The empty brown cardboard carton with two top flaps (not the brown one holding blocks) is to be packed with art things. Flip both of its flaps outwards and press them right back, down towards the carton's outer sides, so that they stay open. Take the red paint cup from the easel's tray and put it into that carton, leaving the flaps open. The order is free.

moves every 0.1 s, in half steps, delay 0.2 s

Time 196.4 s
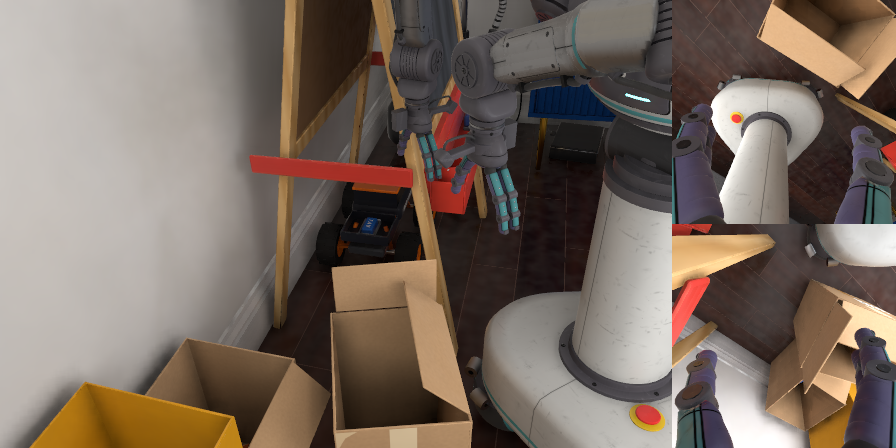C535 R523620466500600500546500411083t500450596i508549597m492549597e525522459 L535600400500600500454500589083t500550596i508451597m492451597e565537358

hold
R495506486502506499500t500504500i500496500m500496500 L510500486
R488516465502516496500t500507500i500493500m500493500 L524500464
R478528444505524494500t500510500i500490500m500490500 L536498443
R473534431506532491500t500510500i500490500m500490500 L544498430
R471538423506536491500t500509500i500490500m500490500 L541500433
R471538420506536491500t500507500i500489500m500489500 L530500452
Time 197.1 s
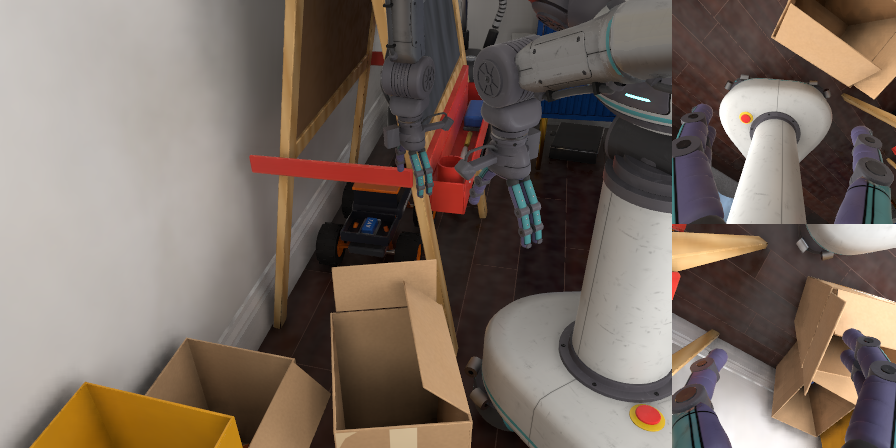C535 R518625455505600503531502405067t500460596i508539597m492539597e522527456 L542600389500600500454500589083t500550596i508451597m492451597e571534347

R471538420506534491500t500506500i500489500m500489500 L518500473
R469538421506534491500t500505500i500489500m500489500
R469538421504536492500t500506500i500489500m500489500
R469538421504536492500t500507500i500489500m500489500
R471544427506534491500t500508499i500488499m500488499
